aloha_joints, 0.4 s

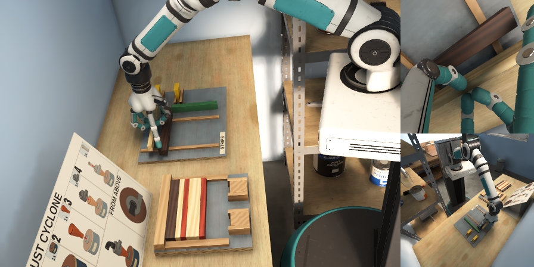R joints 0 56 76 0 47 -15, 702 -1 66, 0 0 -100, 97 25 0, 12, tips 0 -14 133, 104 -34 137, 8 12 133, -8 11 133, -104 -34 137. Torso joints 715. Base. Camera 116 982 985, 30 -69 -66, -95 -28 -14
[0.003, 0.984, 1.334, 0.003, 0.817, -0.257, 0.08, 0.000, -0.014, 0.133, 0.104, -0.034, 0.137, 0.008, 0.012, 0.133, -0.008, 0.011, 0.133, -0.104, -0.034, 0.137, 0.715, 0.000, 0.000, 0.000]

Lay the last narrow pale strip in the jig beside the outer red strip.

[-0.095, 0.809, 1.623, -0.022, 0.666, -0.140, 0.00, 0.000, -0.011, 0.131, 0.107, -0.035, 0.134, 0.007, 0.009, 0.131, -0.007, 0.009, 0.131, -0.107, -0.034, 0.134, 0.715, 0.000, 0.000, 0.000]
